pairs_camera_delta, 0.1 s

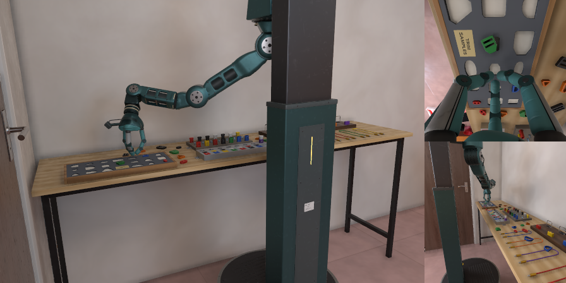R -325 41 1402, 3 97 24, 13 -24 96, 8, tips 0 -12 152, 11 6 152, -11 6 152. Base. Camera 426, -3 -97 -24

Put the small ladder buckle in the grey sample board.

position x=+0 y=+0 z=+0 grip=-8 thumb thumb_x=+0 thumb_y=+5 thumb_z=+0 index index_x=-4 index_y=-2 index_z=+0 middle middle_x=+4 middle_y=-2 middle_z=+0 | base forward=+0 left=+0 turn_left=+0.0
